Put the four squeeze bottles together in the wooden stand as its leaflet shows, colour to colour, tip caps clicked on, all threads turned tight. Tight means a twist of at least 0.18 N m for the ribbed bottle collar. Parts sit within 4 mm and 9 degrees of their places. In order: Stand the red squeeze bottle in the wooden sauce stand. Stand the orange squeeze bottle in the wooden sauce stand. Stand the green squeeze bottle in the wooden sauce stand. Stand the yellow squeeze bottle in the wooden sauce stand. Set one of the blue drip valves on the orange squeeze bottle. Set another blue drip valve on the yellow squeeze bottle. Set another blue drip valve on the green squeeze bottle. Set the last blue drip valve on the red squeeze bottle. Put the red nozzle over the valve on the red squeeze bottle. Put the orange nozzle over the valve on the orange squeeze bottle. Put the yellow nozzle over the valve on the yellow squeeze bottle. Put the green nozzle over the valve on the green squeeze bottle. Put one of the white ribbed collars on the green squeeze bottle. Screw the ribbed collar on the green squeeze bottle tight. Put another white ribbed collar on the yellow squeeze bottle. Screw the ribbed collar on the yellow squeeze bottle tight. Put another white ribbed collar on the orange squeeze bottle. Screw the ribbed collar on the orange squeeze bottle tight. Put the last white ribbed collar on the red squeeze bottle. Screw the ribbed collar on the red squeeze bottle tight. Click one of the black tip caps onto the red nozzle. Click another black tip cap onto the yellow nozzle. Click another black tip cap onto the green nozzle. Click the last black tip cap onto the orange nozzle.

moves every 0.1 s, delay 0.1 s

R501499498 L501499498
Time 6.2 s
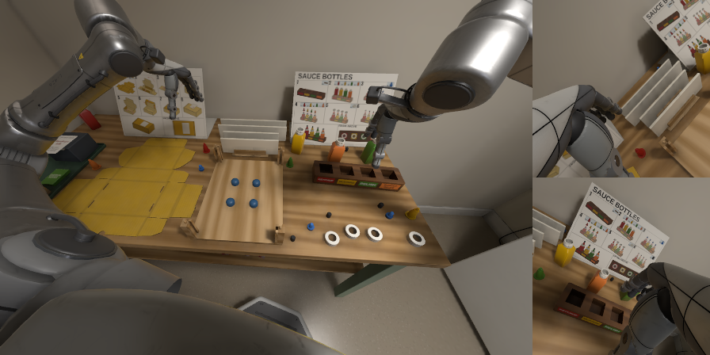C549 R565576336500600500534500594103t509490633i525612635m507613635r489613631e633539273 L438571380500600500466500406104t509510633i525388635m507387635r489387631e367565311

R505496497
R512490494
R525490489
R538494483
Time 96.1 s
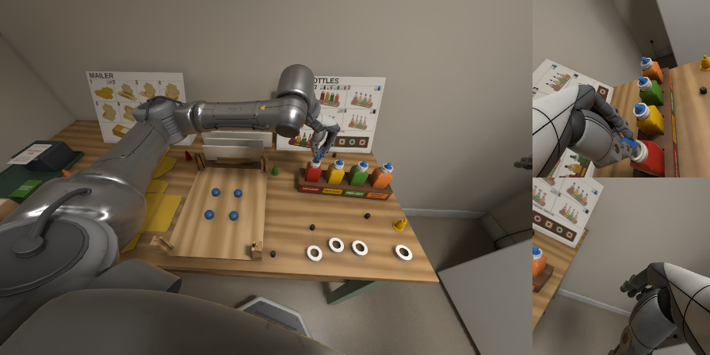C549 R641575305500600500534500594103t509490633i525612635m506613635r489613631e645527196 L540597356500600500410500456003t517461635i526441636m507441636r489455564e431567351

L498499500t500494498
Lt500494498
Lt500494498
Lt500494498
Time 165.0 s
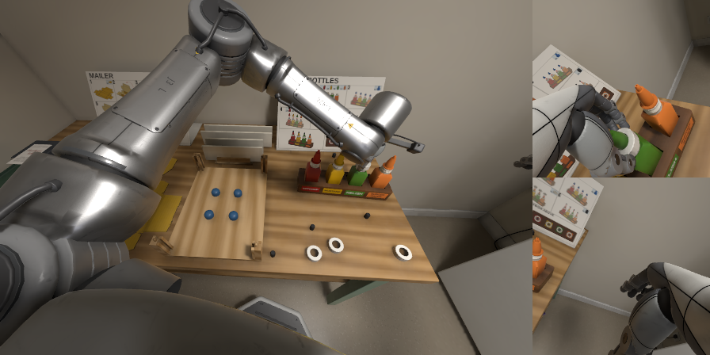C549 R641575306500600500534500594103t509490633i525612635m506613635r489613631e645527196 L577604350499600500425499434034t514476634i526426636m507424635r489455562e473524345

L497500500499553499500t502479495r500499498e485489501
L498500501499546499500t502479495
L499499502499537499500t502479495r500498499e502499499
L499499502499533499500t502479495e498529509
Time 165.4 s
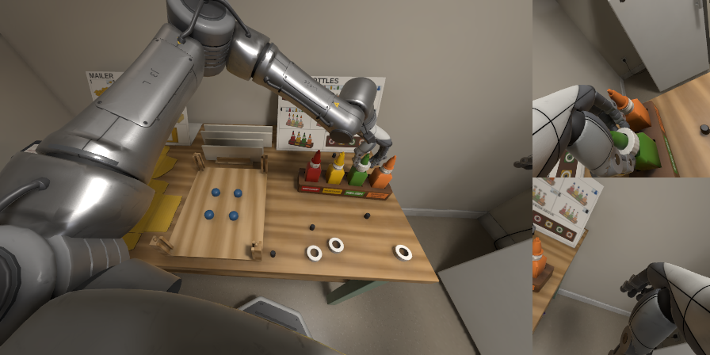C549 R641575306500600500534500594103t509490633i525612635m506613635r489613631e645527196 L577604351499600501400499500034t514476634i526426636m507425635r489453560e469521345

L498500501499536500500t502479495
L498500500499540500500t501479495
L499500499499544500500t501479495
L499500499499549500500t501479495
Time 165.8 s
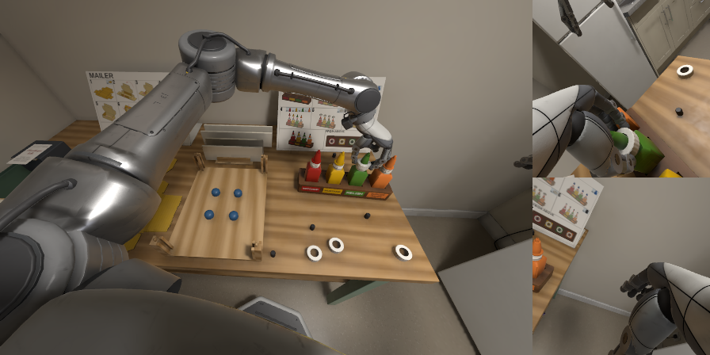C549 R641575306500600500534500594103t509490633i525612635m506613635r489613631e645527196 L577604351500600501413499549034t514476634i526426636m507424635r489453560e471540349

L499500499499552501500t501479495e554530483
L499500499499548501500t501479495
L499500498500541501500t501479495
L498500498500531501500t501479495
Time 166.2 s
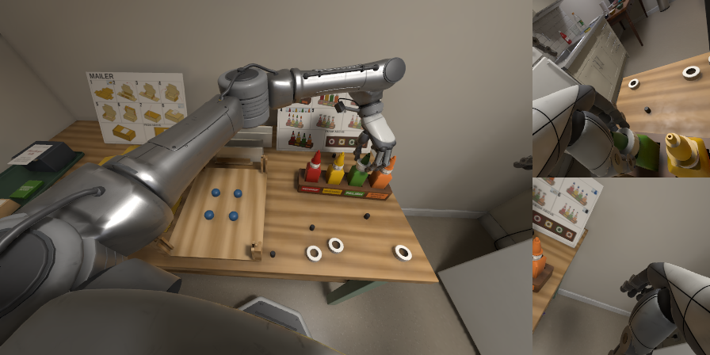C549 R641576305500600500534500594103t509490633i525612635m506613635r489613631e645527196 L577604351501600500467500594034t514475634i526426636m507424635r489453560e490549342

L498500499500522501500t501479495
L498500499500512501500t501479495
Lt501479495
Lt501479495
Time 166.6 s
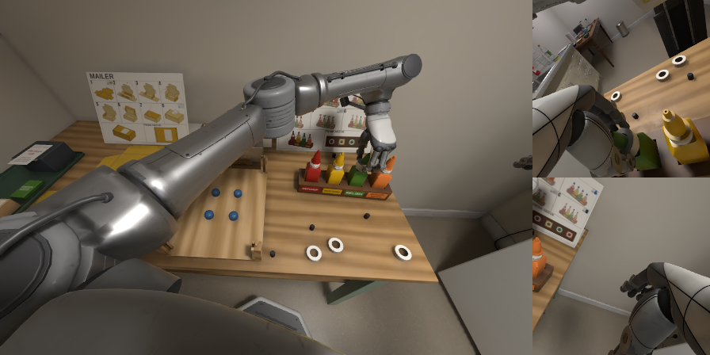C549 R641576306500600500534500594103t509490633i525612635m506613635r489613631e645527196 L577604351500600499482501598034t514475634i526426636m507424635r489453560e500550336

Lt501479495
Lt501485497i499507498m500507498
L498499499501498500500t500496499i500502499m500502499
L498499499501497500500t500501500i500499500m500499500
L498499499500497500500
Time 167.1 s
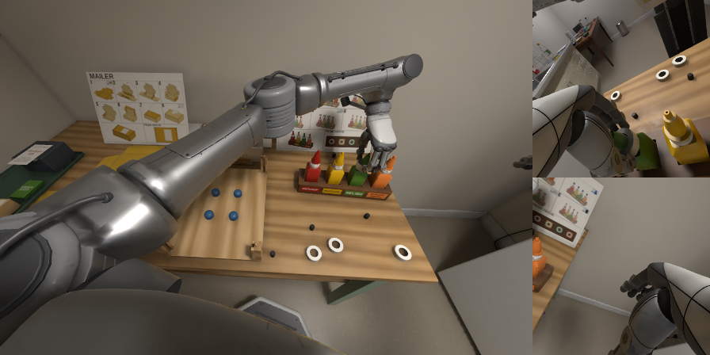C549 R641576306500600500534500594103t509490633i525612635m506613635r489613631e645527196 L577604351500600500479500598036t514477634i526425635m507423635r489453560e499549337

L498499499500495500500i500499500m500499500e499498501
L498499499500483500500t500501500i500499500m500499500e480497512
L498499499500469500500t500503500i500497500m500497500
L497499499500456499500t499504500i500496500m500496500
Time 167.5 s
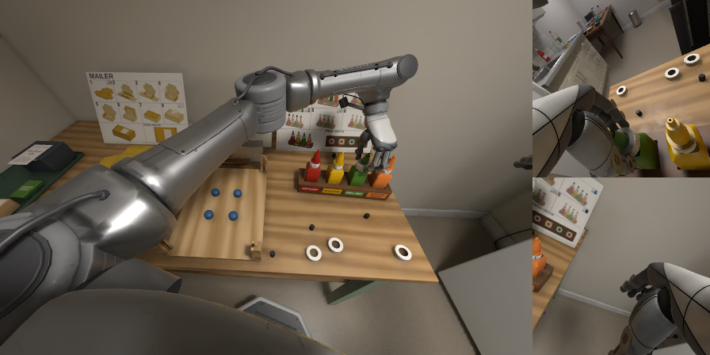C549 R641576306500600500534500594103t509490633i525612635m506613635r489613631e645527196 L577604351499600500457499590040t514478634i526423636m507421636r489453560e490548342

L497499499500449499500t500502500i499496500m500497500e442484522
L497499498500447498500m500499500
L498498498500449498500e466459506
L499498497500456498500i500501500e483449496
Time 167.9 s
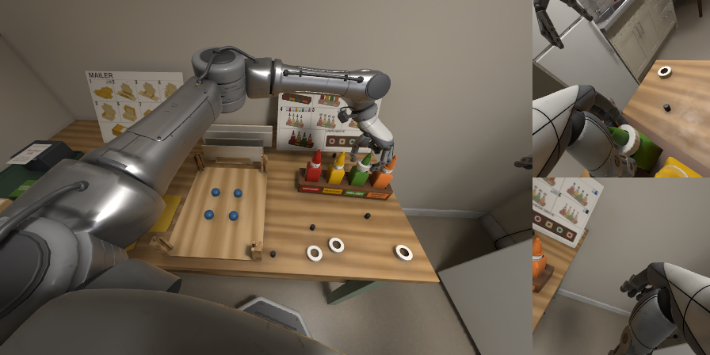C549 R641575305500600500534500594103t509490633i525612635m506613635r489613631e645527195 L577604351498600500405498530045t513480634i525419636m507419636r489453560e471536348

L499498498500464498500i501500500r500502504e499446488
L499499499500468498500t500499500r500503507
L498499499500468499500r500503507e505474490
L497500497500466500500i500501500r500501506e495509504
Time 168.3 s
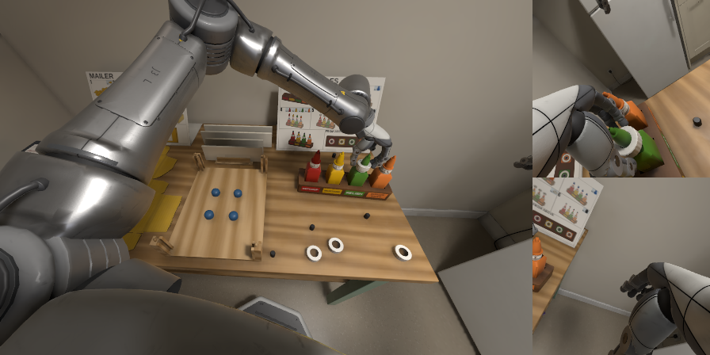C549 R641575306500600500534500594103t509490633i525612635m506613635r489613631e645527196 L576604351499600499401498483045t514480634i526419636m507419636r489456567e471517344

L498500498501464499500r500500504e493528511
L499499500501460499500r500500503
L500498499501453499500
L501499498501448500500
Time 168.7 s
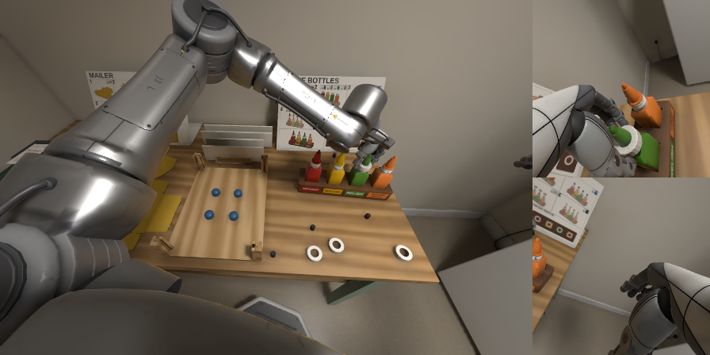C549 R641575305500600500534500594103t509490633i525612635m506613635r489613631e645527195 L577604351500600499430499429044t514480634i526420636m507419636r489456571e472525345

L501499498501446500500e542499485
L500499499501445501500
L499499499501444501500e552499475
L498499499501447501500
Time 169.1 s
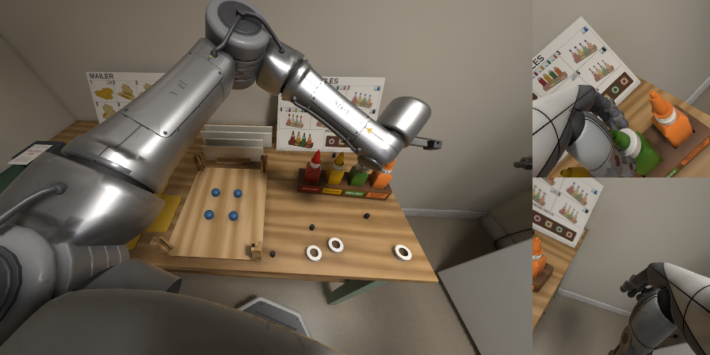C549 R641576306500600500534500594103t509490633i525612635m506613635r489613631e645527196 L577604351501600499491499400044t514480634i526420636m507419636r489456571e489525339

L499498498501454502500t500499500
L499499498501463502500e537508478
L499499498501472502500e529504480
L498498498500482501500
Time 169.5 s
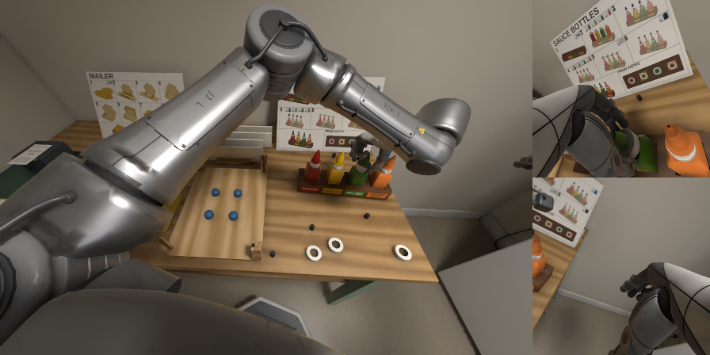C549 R641576306500600500534500594103t509490633i525612635m506613635r489613631e645527196 L577604351501600500548500413044t514479634i526420636m507419636r489456571e502527331

L498498498500492501500
L498499499
hold
L499499499500500500500
Lt501497500i500504500m500504500
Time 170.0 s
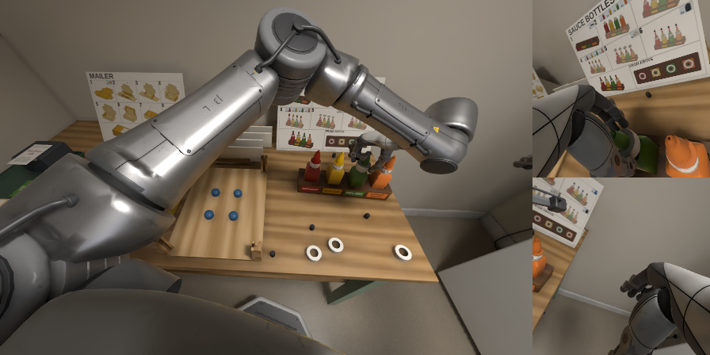C549 R641575306500600500534500594103t509490633i525612635m506613635r489613631e645527196 L577604351500600500552500414044t514479634i526420636m507419636r489456571e504527329

L499499499500502500500t501495500i500506500m500505500
L498499500500503500500t501495500i500506500m500506500
Lt500501500i500506500m500506500
Lt500499500i500502500m500501500
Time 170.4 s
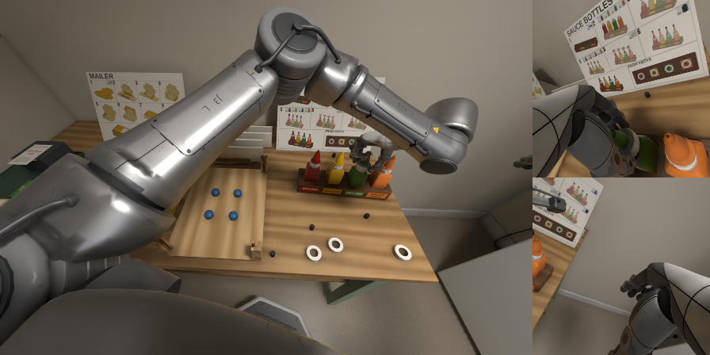C549 R641576306500600500534500594103t509490633i525612635m506613635r489613631e645527196 L577604351500600500550500413037t514477635i526424636m507424636r489456571e504527330

L499500499500501500500t501490498i499504499m500502499r500500499
L499500499500503500500t502481496i499506498m500505498r500500497
L498499499500508500500t502476494i498510497m500509497
L498499499500511500500t502479495r500500497
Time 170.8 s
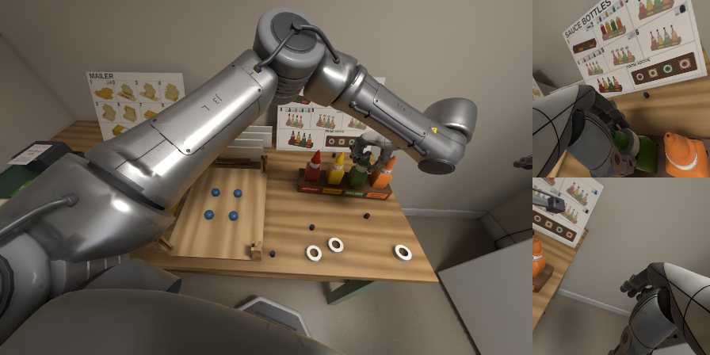C549 R641576306500600500534500594103t509490633i525612635m506613635r489613631e645527196 L577604351500600500547500412034t514476634i526425636m507425636r489456569e503527330

L498499499500512499500t502479495i498512497m500510496r500500497
L498499499500512499500t502479495r500500497e493496504
L498499499500512500500t502479495r500500497
L499499500500520500500t502479495r500499497
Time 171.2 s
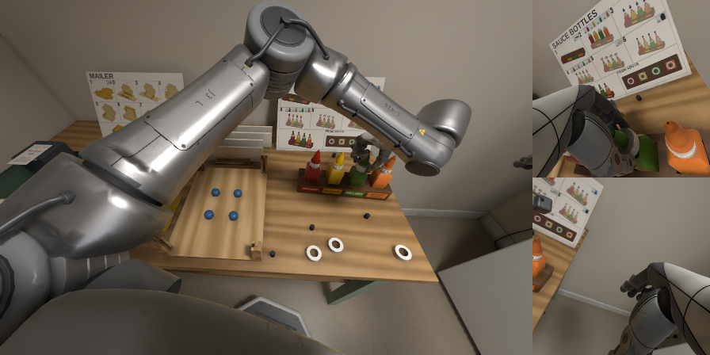C549 R641575306500600500534500594103t509490633i525612635m506613635r489613631e645527196 L577604351500600500529500404034t514475634i526426636m507425635r489456565e499524332

L499499500500536499500t502479495r500499497
L498499500500549499500t502479495r500499497e460496522
L497499500500555499500t502479494i499511497
L497499499499556500500t501479495r500499498e454503521
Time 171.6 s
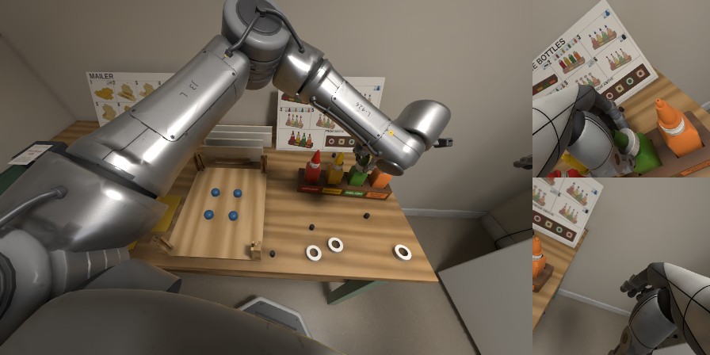C549 R641575306500600500534500594103t509490633i525612635m506613635r489613631e645527196 L577604351499600500467500406034t514475634i526426636m507425635r489455561e484523340

L498499499499555500500t501479495m499509497r499498499
L498499500499554499500t501479495e464504513
L498500500499554499500t501479494
L497500500499550499500t501479494m500509497e492483497
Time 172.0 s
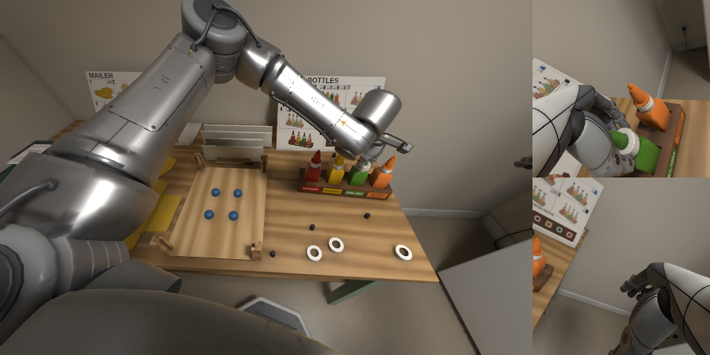C549 R641575306500600500534500594103t509490633i525612635m506613635r489613631e645527196 L577604351498600500415499448033t514475634i526426635m506425635r489453560e470523345

L498499501499542499500t501479495
L499499502499535499500t501480495e501509503
L500499501499533499500t501479495e493545515
L498499501499538500500t501479495e496565517
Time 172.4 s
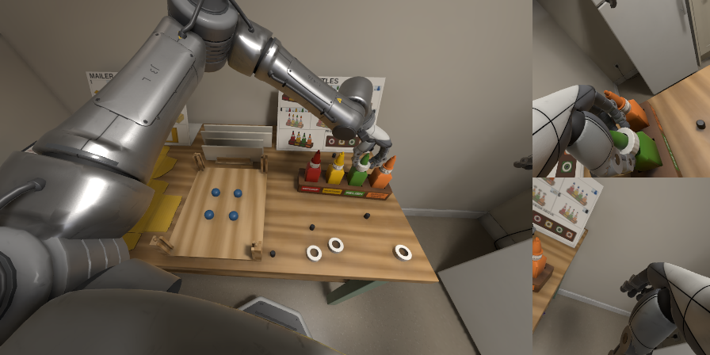C549 R641576306500600500534500594103t509490633i525612635m506613635r489613631e645527196 L577605351499600501400499504033t514475634i526426635m506425635r488453560e468526347

L497499500499544500500t501479495
L499500499499549500500t501479495
L500500498499552501500t501479495
L499499498499551501500t501479495
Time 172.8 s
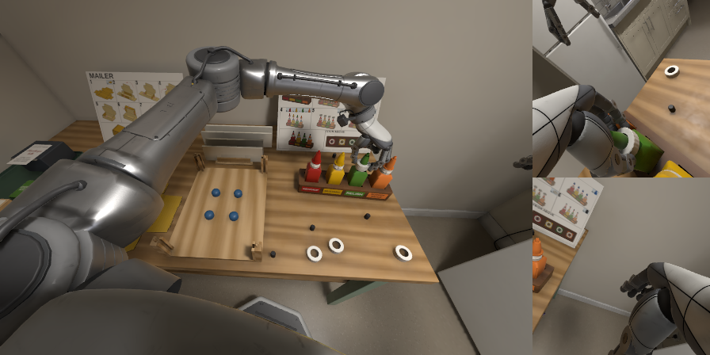C549 R641576305500600500534500594103t509490633i525612635m506613635r489613631e645527195 L577605351500600501429499570033t514475634i526426635m506425635r488453560e478547347

L499500498499546501500t501479494e562512473
L498500498499536501500t501479494
L498499498500527501500t501479494
L498499498501516501500t501479495
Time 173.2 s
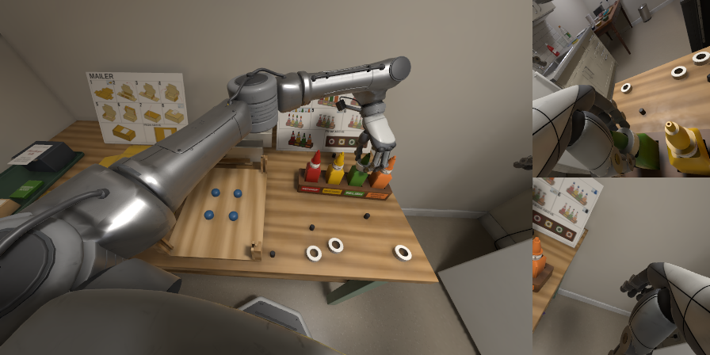C549 R641576305500600500534500594103t509490633i525612635m506613635r489613631e645527196 L577605351501600500475501597033t514475634i526426635m506425635r488453560e496550338

L498499498501507501500t501479495
Lt501479495
Lt501479495
Lt501479494
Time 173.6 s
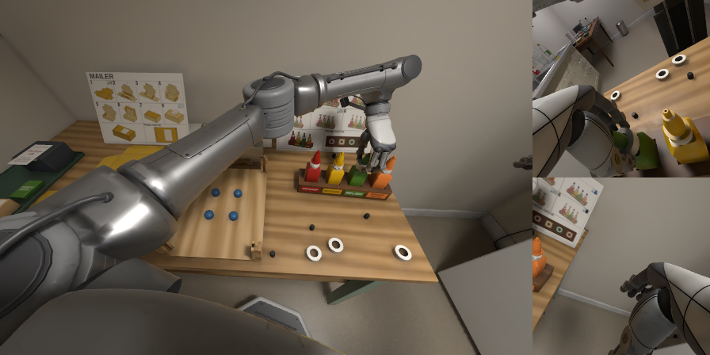C549 R641576306500600500534500594103t509490633i525612635m506613635r489613631e645527196 L577605351500600500481500598033t514475634i526426635m506425635r488453560e499550336

Lt500479494
Lt500479494
L497499498500500500500t500479495
Lt500479495
Lt500479495
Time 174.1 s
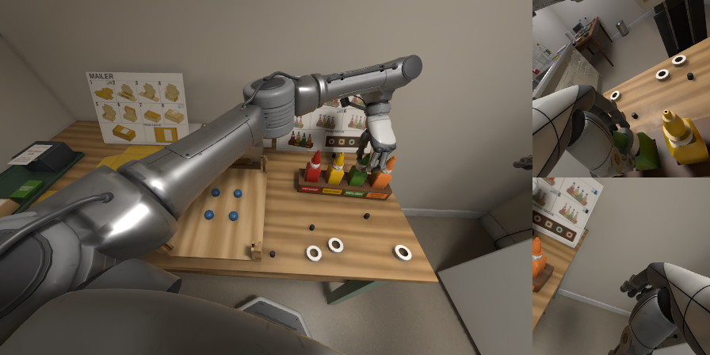C549 R641576306500600500534500594103t509490633i525612635m506613635r489613631e645527196 L577605351500600500481500598033t514475634i526426635m506425635r488453560e499550336

Lt500479494
Lt500479494
Lt500485497i498508498m500507498
L498499499500499500500t500496500i500502500m500502500
L498499499500497500500t500501500i500499500m500499500
hold
L498499499500495500500t500500499i500499500m500499500
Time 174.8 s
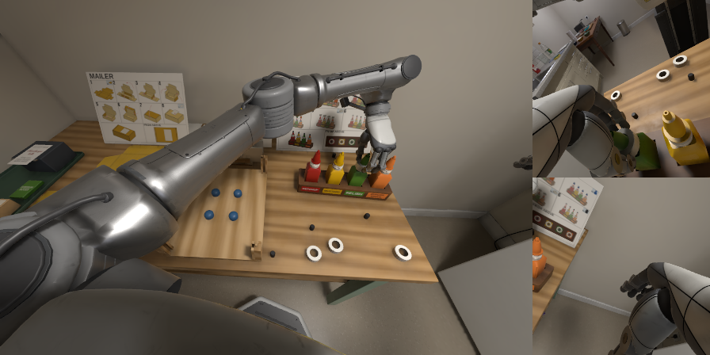C549 R641576306500600500534500594103t509490633i525612635m506613635r489613631e645527196 L577605351500600500478500598037t514477634i527424636m506423635r488453560e498550337

L499499498500483500500t500501500i500499500m500499500e480498511
L498499499501469500500t500503500i500497500m500497500
L496499500501457499500t499504500i500496500m500496500
L496499499500449499500t500502500m500498500e443484522
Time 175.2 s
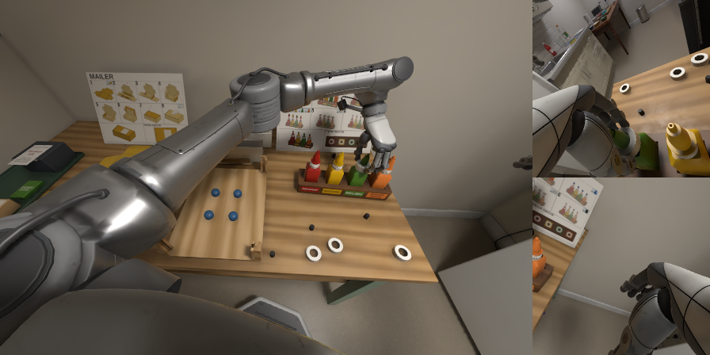C549 R641576306500600500534500594103t509490633i525612635m506613635r489613631e645527196 L577605351499600501442498582043t514480634i527421636m506420635r488453560e483548345

L498498498499447498500i500499500e452473515
L499498498500449498500
L499499498500455498500i500501500e483451497
L499499498500462498500i499500500r500501502
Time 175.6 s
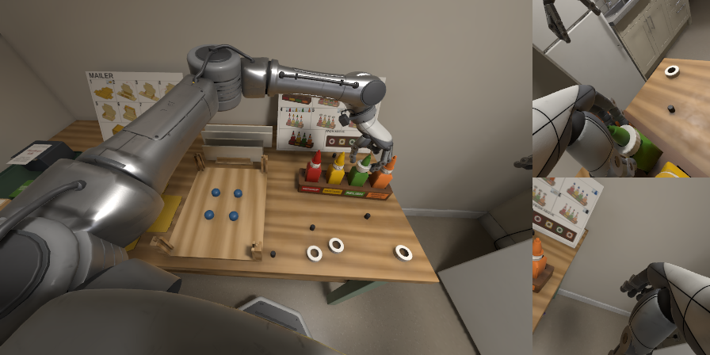C549 R641575305500600500534500594103t509490633i525612635m506613635r489613631e645527195 L577605351498600500405498530044t514480634i527420636m506420635r488453560e469532348

L498498498500466499500t500499500r500502505e503458488
L497499498500465499500m500499500r500501506e501483495
L498500498500463499500r501501506
L498500499501460499500r501501505
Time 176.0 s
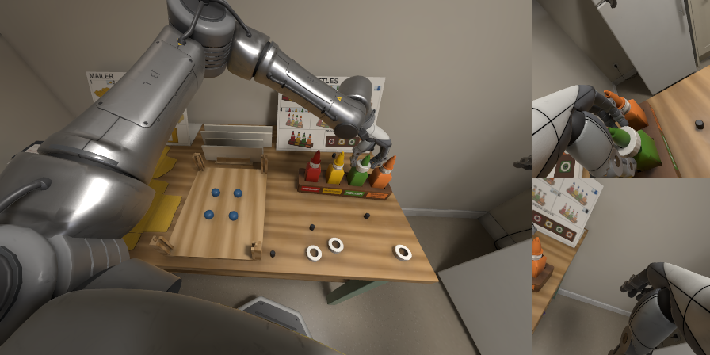C549 R641576306500600500534500594103t509490633i525612635m506613635r489613631e645527196 L576605351499600499402498479044t514480634i526420636m506420635r489455566e468522346

L500499499501455499500r500502504
L500499498501449499500r500501503
L500499498501446500500e538500487
L500499499501446501500
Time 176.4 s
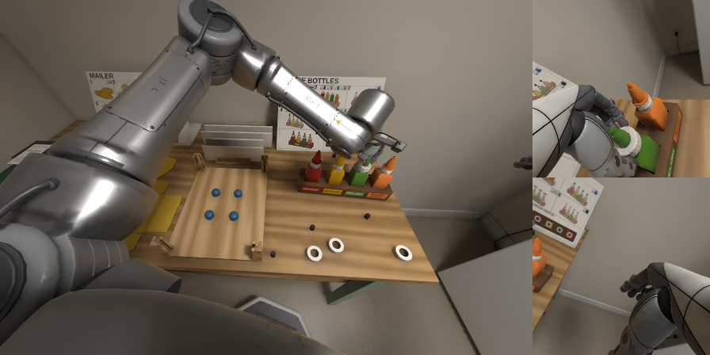C549 R641576305500600500534500594103t509490633i525612635m506613635r489613631e645527195 L577605350500600499436499423044t514479634i526420636m506419635r489457571e477525344

L500498499501446501500e551498477
L499499499501447501500
L499499499501452501500
L499499498501459502500
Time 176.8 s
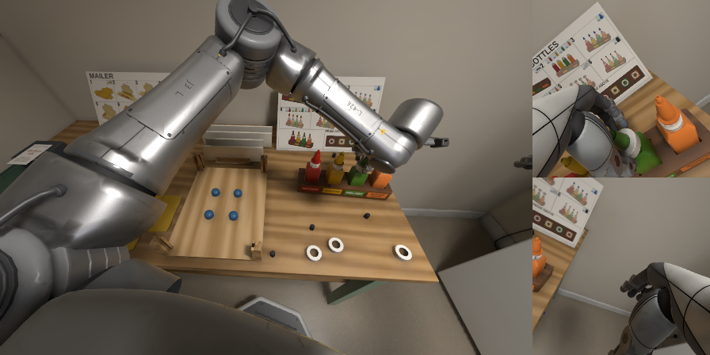C549 R641575306500600500534500594103t509490633i525612635m506613635r489613631e645527196 L577604351502600499507499400044t514480634i526420636m506419635r489456571e494525336

L499499498501468502500e531508481
L498499498501478502500
L498499498500488501500
hold
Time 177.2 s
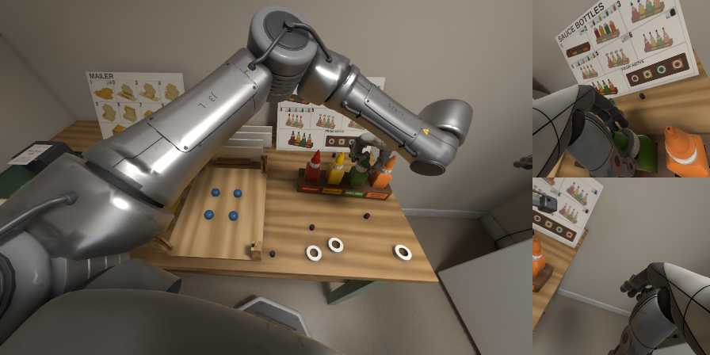C549 R641576306500600500534500594103t509490633i525612635m506613635r489613631e645527196 L577605351500600500547500412044t514480634i526420636m506419635r489456571e502527331

hold
hold
hold
hold
L499499500
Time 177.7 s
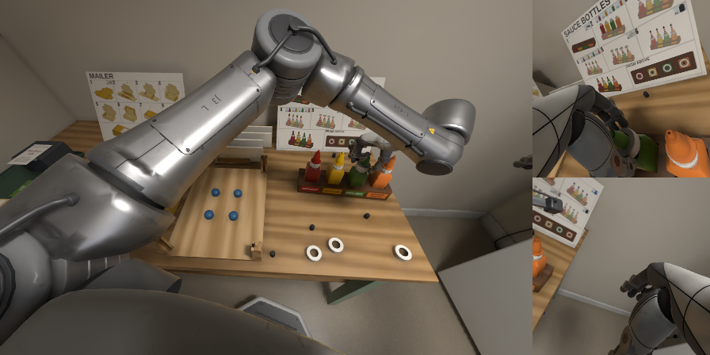C549 R641576306500600500534500594103t509490633i525612635m506613635r489613631e645527196 L577605351500600500548500412044t514480634i526420636m506419635r489456571e503527330

hold
L499499500
hold
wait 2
L498499500500502500500t501497500i500504500m500504500
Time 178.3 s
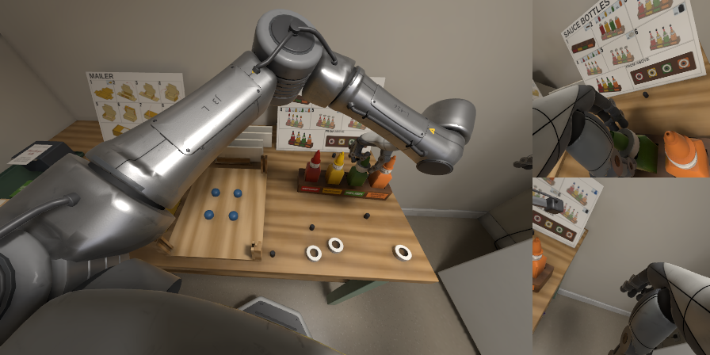C549 R641576306500600500534500594103t509490633i525612635m506613635r489613631e645527196 L577605351500600500548500412044t514480634i526420636m506419635r489456571e503528330

L498499500500503500500t501495500i500506500m500505500
Lt500499500i500506500m500505500
Lt500501500i500506500m500505500
L499499499501501500500t500494499i499503499m500502499
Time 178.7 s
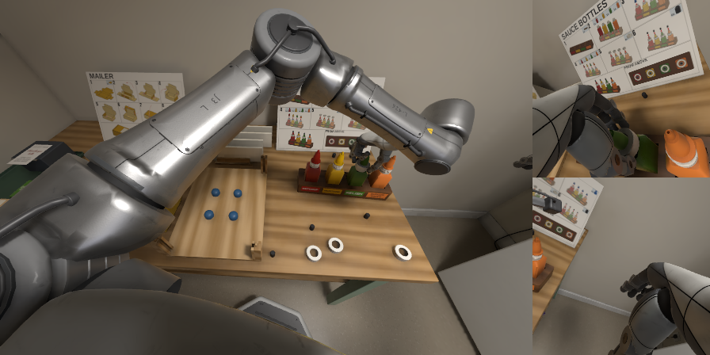C549 R641575306500600500534500594103t509490633i525612635m506613635r489613631e645527196 L577605351500600499546500411038t514479634i526426636m506425636r489456571e503527331

L499499499501503500500t502479496i499507498m500507498r500500498
L499499499500515500500t503467490i498512496m500511495r500500497
L498499499500529500500t504465489i498516495m500515494r500500497
L497499500500542499500t503466489i498518495m500517494r500500497e467491519
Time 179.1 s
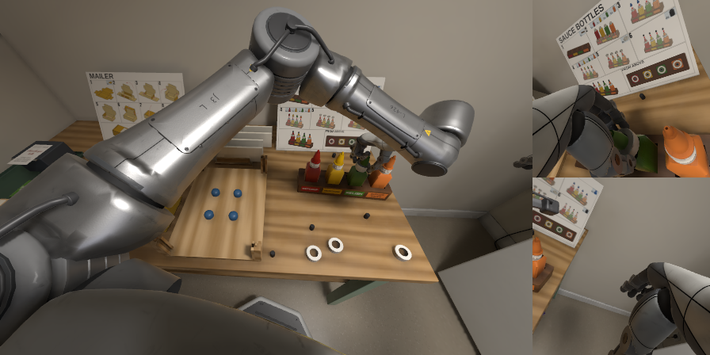C549 R641576306500600500534500594103t509490633i525612635m506613635r489613631e645527196 L577605351499600500532500405034t514475634i526425635m506424635r489456569e498526333

L497499500499550499500t503467489r500500497
L497499500499554500500t503467489r500500497e455498523
L498499500499554499500t503466489r500499497
L498499499499554499500t503466488r500499497e457504518
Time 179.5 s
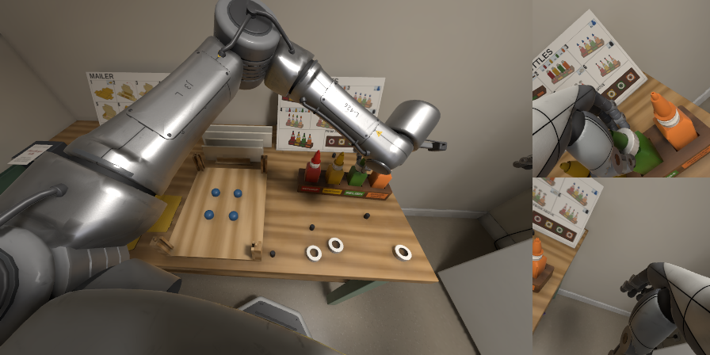C549 R641575306500600500534500594103t509490633i525612635m506613635r489613631e645527196 L577605351499600500463500407033t514475634i526427635m507425635r489456565e481524342

L498499500499554499500t503466488r500499497
L497499500499553499500t503466488r500499497e471500509
L497500500499552499500t503466489e486487500
L498499501499545499500t503466489r500499499
